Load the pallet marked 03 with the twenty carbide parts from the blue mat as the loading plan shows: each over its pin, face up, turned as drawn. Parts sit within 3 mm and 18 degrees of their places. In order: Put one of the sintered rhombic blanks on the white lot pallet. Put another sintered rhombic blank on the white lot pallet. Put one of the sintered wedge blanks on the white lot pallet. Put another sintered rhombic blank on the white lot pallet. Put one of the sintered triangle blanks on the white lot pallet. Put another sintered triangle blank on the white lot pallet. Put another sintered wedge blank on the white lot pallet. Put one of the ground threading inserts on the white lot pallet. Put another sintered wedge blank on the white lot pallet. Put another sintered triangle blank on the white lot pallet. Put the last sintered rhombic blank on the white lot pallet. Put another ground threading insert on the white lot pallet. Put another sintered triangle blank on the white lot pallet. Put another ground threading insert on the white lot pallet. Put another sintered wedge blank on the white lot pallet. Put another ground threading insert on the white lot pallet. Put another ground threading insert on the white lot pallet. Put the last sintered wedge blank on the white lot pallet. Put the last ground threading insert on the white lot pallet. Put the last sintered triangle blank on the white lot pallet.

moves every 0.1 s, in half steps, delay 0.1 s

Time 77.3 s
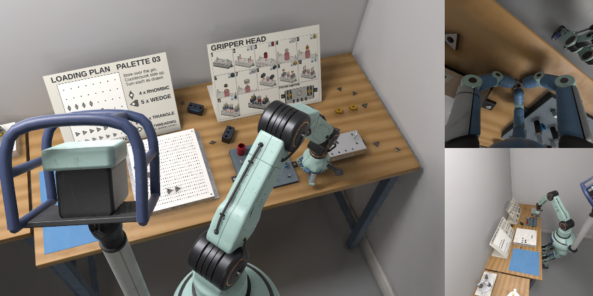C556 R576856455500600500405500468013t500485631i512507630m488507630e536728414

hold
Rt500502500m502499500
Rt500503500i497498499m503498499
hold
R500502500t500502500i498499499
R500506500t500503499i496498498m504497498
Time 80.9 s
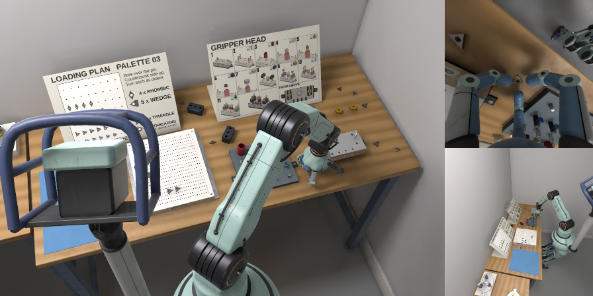C556 R575853455500600500405500468027t500479633i519511633m482510633e535726413

hold
R500508502t500505500i496497500m504497500
R500514502
R500516502i496498500m504498500
R500514500t500504500i495498500m505498500
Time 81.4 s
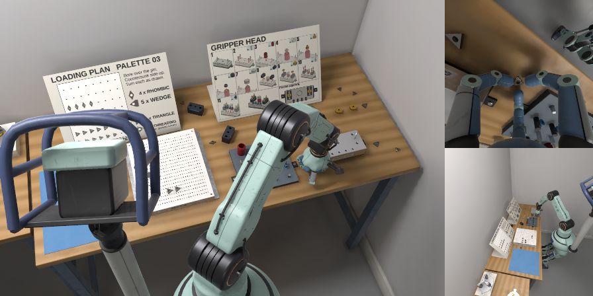C556 R575855455500600500405500468020t500482633i516509633m484509633e535727414

R500508500t500504500i496498500m505498500
Rt500504500i496498500m504498500
Rt500504500i496498500m504498500
Rt500499500i500500501m500499500
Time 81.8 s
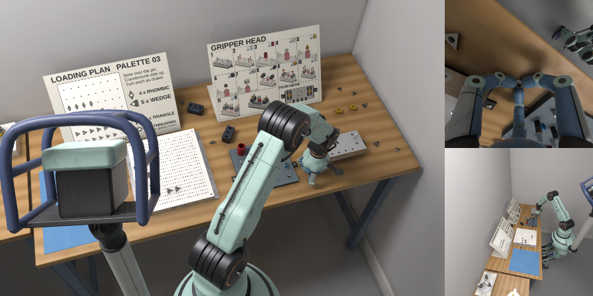C556 R576856455500600500405500468009t500488633i511507632m490506633e536728414

Rt500501499i498498498m502498498
Rt500502498i496498497m504497497
Rm504498497
Rt500503499i496498498m504498498
hold
R500500500
R500498500
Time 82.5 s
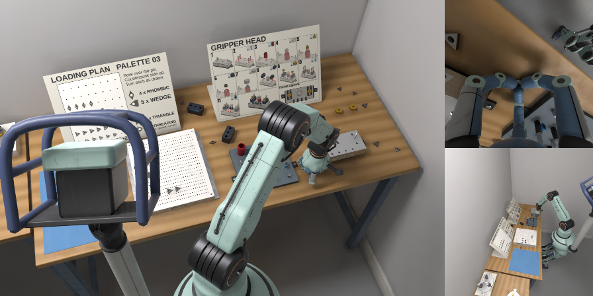C556 R576856455500600500405500468008t500488632i511506632m490506632e536728414

R500496500
R500496500
R500488500t500503498i495497497m505497497
R498478500t500504497i495497496m506497496
